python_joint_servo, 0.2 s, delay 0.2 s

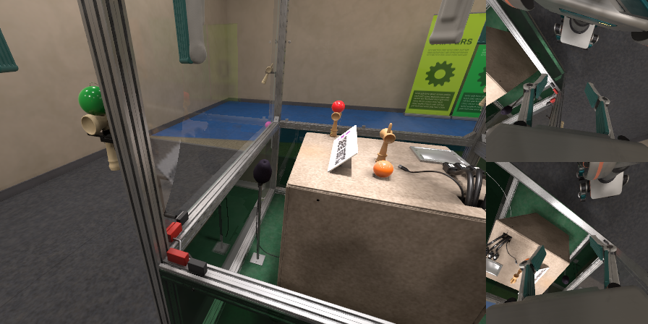R joints 19 146 25 83 -101 160 124, 349 -409 1337, 1 -1 -100, -5 100 -1, 103. L joints 161 1 -90 64 -90 147 -161, 352 -28 1322, -2 -3 -100, -3 100 -3, 89. Torso joints 198. Camera 184 -39 1314, 82 -38 -42, -42 -91 0
right.servo_j([0.334, 2.549, 0.434, 1.452, -1.771, 2.801, 2.164])
right.gripper.move(0.103)
left.servo_j([2.807, 0.019, -1.566, 1.118, -1.573, 2.561, -2.805])
left.gripper.move(0.089)
torso.move(0.198)

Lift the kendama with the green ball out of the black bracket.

right.servo_j([0.386, 2.475, 0.380, 1.518, -1.797, 2.665, 1.914])
right.gripper.move(0.100)
left.servo_j([2.583, 0.256, -1.530, 1.228, -1.513, 2.426, -2.621])
left.gripper.move(0.048)
